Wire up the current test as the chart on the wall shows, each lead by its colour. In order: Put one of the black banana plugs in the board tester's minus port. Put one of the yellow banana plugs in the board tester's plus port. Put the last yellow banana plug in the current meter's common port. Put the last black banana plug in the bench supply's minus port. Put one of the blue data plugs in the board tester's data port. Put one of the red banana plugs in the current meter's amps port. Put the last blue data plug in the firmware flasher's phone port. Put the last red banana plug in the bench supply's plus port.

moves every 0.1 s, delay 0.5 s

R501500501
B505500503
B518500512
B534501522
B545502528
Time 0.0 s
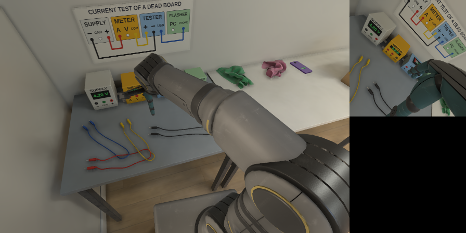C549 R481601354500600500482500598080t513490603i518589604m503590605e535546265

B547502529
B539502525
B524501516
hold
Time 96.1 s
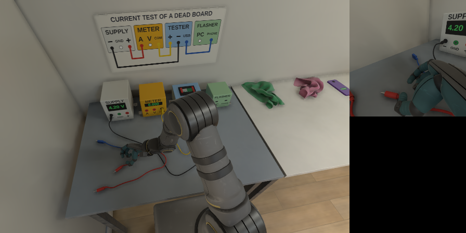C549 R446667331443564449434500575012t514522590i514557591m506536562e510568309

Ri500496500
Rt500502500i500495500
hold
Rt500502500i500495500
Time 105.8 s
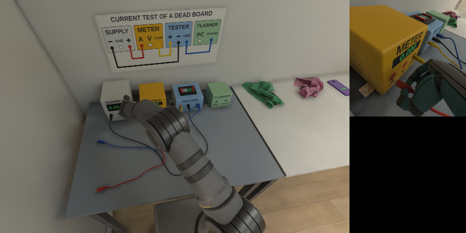C549 R466664393470588538592516536001t516529590i516547591m506538552e497580310

R502500497
R502500495t503517490i504483488
R502499494t502513493i503487491m500500499
R502499495t501508496i502490494
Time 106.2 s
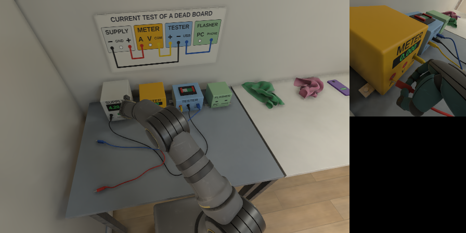C549 R466664393470588538592516536001t515529590i516547591m506538552e497580310

hold
Rt501509496
hold
hold
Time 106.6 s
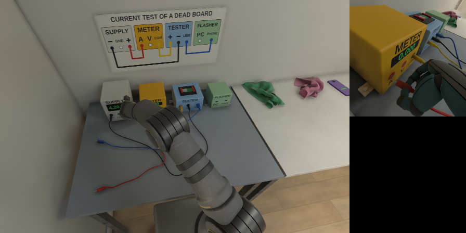C549 R466664392470588538592516536001t516529590i516547591m506538552e497579309

R500500500500504500500
R500500500500507500500
R500500500500511500500
R501499500501513500500
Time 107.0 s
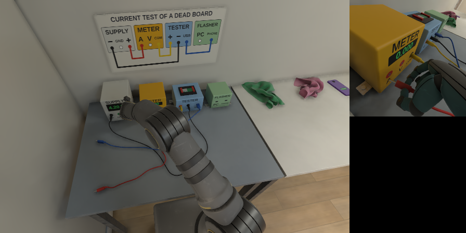C549 R466664391470588538592516536001t515528590i517547591m506538551e497578309

R501499500501514500500
R501500500500513500500
R501500500500509500500
R501500500
